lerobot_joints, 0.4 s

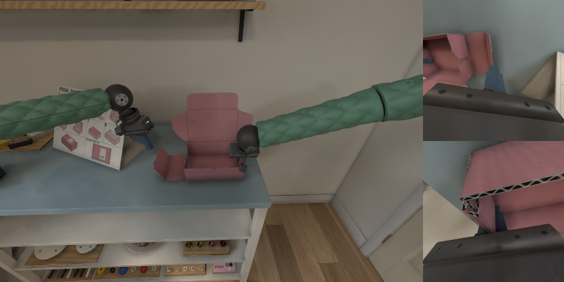R joints 107 40 -125 118 56 -59 91, 764 -146 29, 50 0 -87, -1 100 0, 8. L joints 90 55 -91 109 100 -75 34, 740 221 123, -1 -29 -96, 33 90 -28, 0. Torso joints 609. Base. Head -2 35. Camera 152 -2 564, 81 -3 -58, -3 -100 0
{"right_j1.pos": 106.5, "right_j2.pos": 39.9, "right_j3.pos": -124.7, "right_j4.pos": 118.0, "right_j5.pos": 55.8, "right_j6.pos": -59.0, "right_j7.pos": 90.8, "right_grip.pos": 8, "left_j1.pos": 90.1, "left_j2.pos": 55.1, "left_j3.pos": -91.1, "left_j4.pos": 109.4, "left_j5.pos": 100.0, "left_j6.pos": -75.2, "left_j7.pos": 33.6, "left_grip.pos": 0, "t1.pos": 608.9, "forward.pos": 0.0, "left.pos": 0.0, "turn_left.pos": 0.0, "pan.pos": -1.9, "tilt.pos": 35.0}

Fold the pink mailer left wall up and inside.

{"right_j1.pos": 106.1, "right_j2.pos": 39.9, "right_j3.pos": -124.8, "right_j4.pos": 117.8, "right_j5.pos": 55.3, "right_j6.pos": -58.7, "right_j7.pos": 91.0, "right_grip.pos": 4, "left_j1.pos": 85.3, "left_j2.pos": 57.4, "left_j3.pos": -90.9, "left_j4.pos": 108.3, "left_j5.pos": 100.8, "left_j6.pos": -68.1, "left_j7.pos": 47.9, "left_grip.pos": 0, "t1.pos": 613.7, "forward.pos": -0.1, "left.pos": 0.0, "turn_left.pos": 0.0, "pan.pos": -1.9, "tilt.pos": 35.0}
